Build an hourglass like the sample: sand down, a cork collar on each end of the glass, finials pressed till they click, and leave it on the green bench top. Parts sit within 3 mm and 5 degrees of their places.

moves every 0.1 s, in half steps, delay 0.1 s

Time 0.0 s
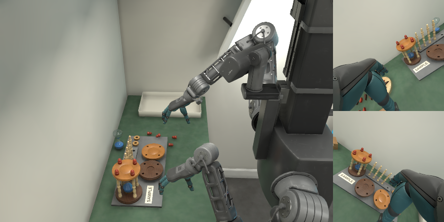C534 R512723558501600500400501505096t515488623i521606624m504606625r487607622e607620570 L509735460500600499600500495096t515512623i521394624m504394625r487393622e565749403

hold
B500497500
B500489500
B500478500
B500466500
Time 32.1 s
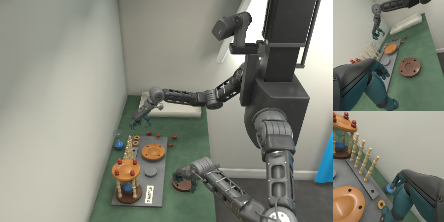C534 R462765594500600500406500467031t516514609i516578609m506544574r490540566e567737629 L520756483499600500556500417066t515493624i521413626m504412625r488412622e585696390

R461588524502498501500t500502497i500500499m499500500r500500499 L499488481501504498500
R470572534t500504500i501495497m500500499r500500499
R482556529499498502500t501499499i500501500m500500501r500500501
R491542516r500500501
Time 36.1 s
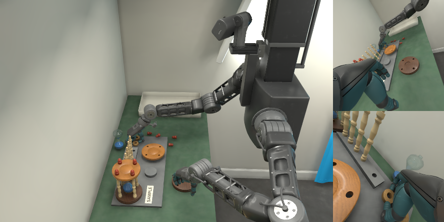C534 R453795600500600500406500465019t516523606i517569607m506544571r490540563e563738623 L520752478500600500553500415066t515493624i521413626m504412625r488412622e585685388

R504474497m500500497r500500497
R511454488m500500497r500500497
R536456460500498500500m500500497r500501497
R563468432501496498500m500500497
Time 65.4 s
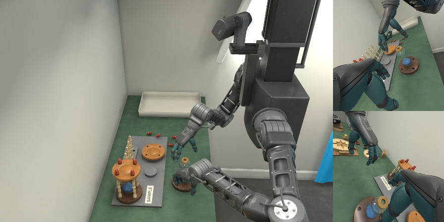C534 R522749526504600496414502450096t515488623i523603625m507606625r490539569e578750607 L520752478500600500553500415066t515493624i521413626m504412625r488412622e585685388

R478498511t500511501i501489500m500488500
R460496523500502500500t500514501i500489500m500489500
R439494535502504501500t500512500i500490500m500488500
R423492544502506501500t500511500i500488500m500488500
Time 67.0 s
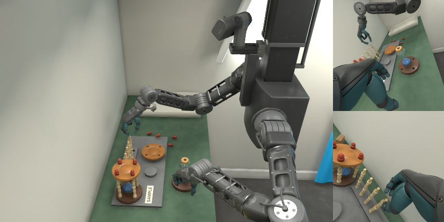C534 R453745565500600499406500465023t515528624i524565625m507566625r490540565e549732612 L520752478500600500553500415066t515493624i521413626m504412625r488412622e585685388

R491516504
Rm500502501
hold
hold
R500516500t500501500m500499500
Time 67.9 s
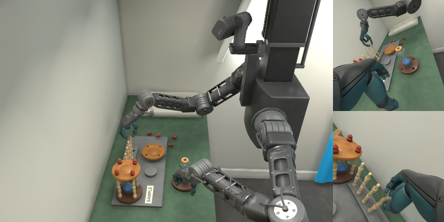C534 R451753565500600500406500465020t515531624i523566625m507565625r490540565e551733611 L520752478500600500553500415066t515493624i521413626m504412625r488412622e585685388

R499530502t500502501
R500518500i500495500m500496501
Rt500503501i500493500m500495500
Rt500505500i500493500m500494500
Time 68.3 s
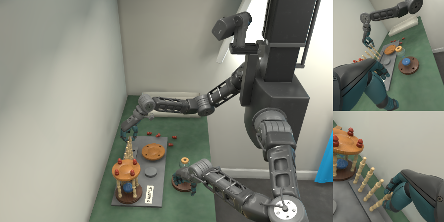C534 R451758566500600500406500465014t515532624i524562626m507561626r490540566e552734611 L520752478500600500553500415066t515493624i521413626m504412625r488412622e585685388

Rt500500499i500496500m500494500
Rt500508497i499497498m500497498r500500499
Rt501515495i499495497m499495496r500500497
R500496500t501516495m499497497
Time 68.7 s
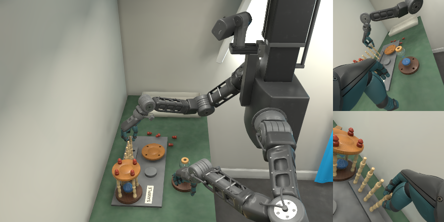C534 R451758566500600500406500465010t515532624i524557626m507557626r490540566e552734611 L520752478500600500553500415066t515493624i521413626m504412625r488412622e585685388

R500474500t501514496m499496498r500500497
R507452499i498494498m500495498r500500497
R539454492500498500500t501511497i498493498
R572472485498494499500r500500497
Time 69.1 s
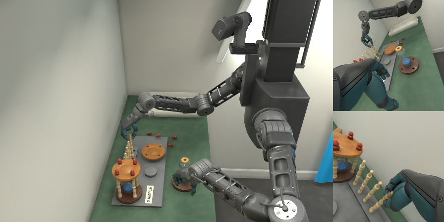C534 R453752565500600500406500465009t515535624i524559626m506558625r490540562e552734612 L520752478500600500553500415066t515493624i521413626m504412625r488412622e585685388

R596492480498492499500t501512496i498492497m500494497r500500497
R600500478499492502500t502514496i498491497
R600504473499494502500t502516495m500493497r500501497
R599506466498494499500t502517494i498490496
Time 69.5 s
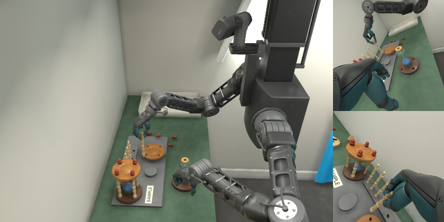C534 R473749561499600499408498460008t515534624i524559626m506557625r490540559e564741617 L520752478500600500553500415066t515493624i521413626m504412625r488412622e585685388

R599506459498492499500
R594506451498492499500r500501499
R588506449498492499500
R585504442500492500500
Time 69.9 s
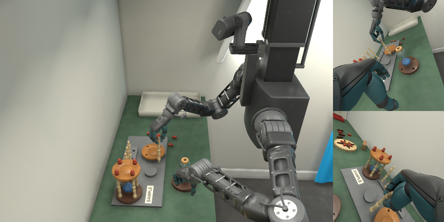C534 R494751551499600498411498455008t515535624i524559625m507557625r490542556e575746618 L520752478500600500553500415066t515493624i521413626m504412625r488412622e585685388

R582504440500492500500
R575506443498492499500t501514495i499491497r500501499
R555518460t502516495i498490497
R532528476t501513496i498491497m499494497
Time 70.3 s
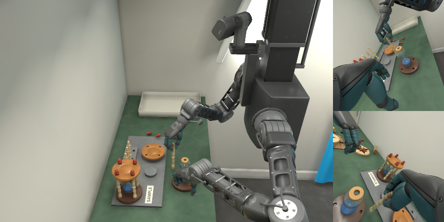C534 R510751540498600497413497451008t515535624i524559625m507557625r490542556e580749615 L520752478500600500553500415066t515493624i521413626m504412625r488412622e585685388

R513520489500498500500t501512496i498492497
Rt501511496m499495498
hold
hold
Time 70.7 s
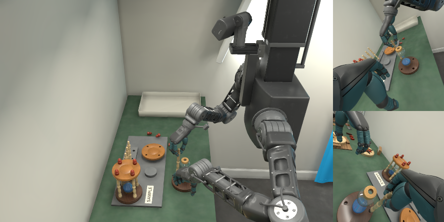C534 R514755537498600497414497449008t515534624i524559625m506557625r490543555e583750615 L520752478500600500553500415066t515493624i521413626m504412625r488412622e585685388

hold
R500504500
R501508498
R501510498
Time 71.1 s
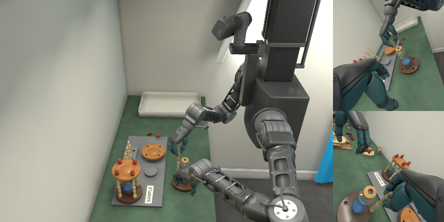C534 R514756537498600497414497449008t515534624i524559625m505557625r490543555e583750615 L520752478500600500553500415066t515493624i521413626m504412625r488412622e585685388

R501510498
R500510500
R500510500
R500510500
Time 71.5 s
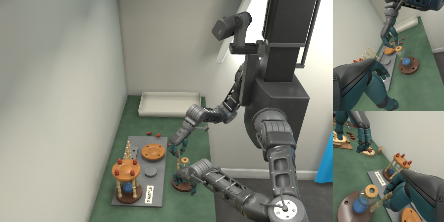C534 R514758536498600497414497449008t515534624i524559625m505557625r490543555e584750615 L520752478500600500553500415066t515493624i521413626m504412625r488412622e585685388

R500510500
R500510500
R500508500
R500508500
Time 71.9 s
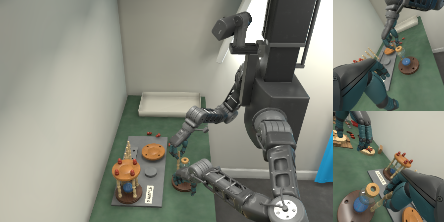C534 R514760536498600497414497449008t515534624i524558625m505557625r490543555e585750616 L520752478500600500553500415066t515493624i521413626m504412625r488412622e585685388

R500500500t501512496
Rt501514496i498491497
hold
hold
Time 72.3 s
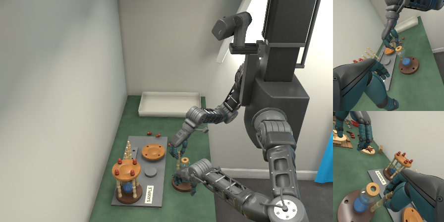C534 R514760536498600497414497449008t515535624i524559625m505557625r490543555e585750616 L520752478500600500553500415066t515493624i521413626m504412625r488412622e585685388

hold
hold
Rt501513496
Rt501506498i499496499m500498499
R500500500t500499500i500501500m500501500
Rt500498500i500502500m500502500
Rt500496500i500504500m500504500
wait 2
Rm500502500r500498505
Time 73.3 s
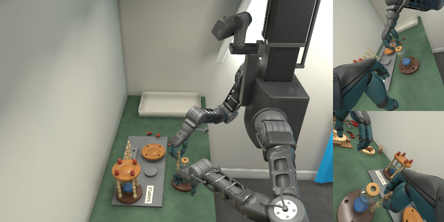C534 R514760536498600497414497449017t515531624i524563626m505561625r490543555e585750616 L520752478500600500553500415066t515493624i521413626m504412625r488412622e585685388

Rr500499505
Rm501502500r500499505
Rr500499506
R500482500
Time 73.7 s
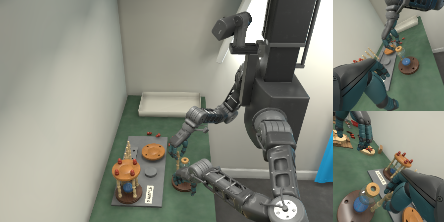C534 R514760536498600497414497449018t515530624i524563626m506563625r490542560e585750616 L520752478500600500553500415066t515493624i521413626m504412625r488412622e585685388

R500456500t500499500i500501499m500501500r500499504
R485442503500502500500t500497500i500503500m500503500
R462444511r500500501
R428458522501506498500
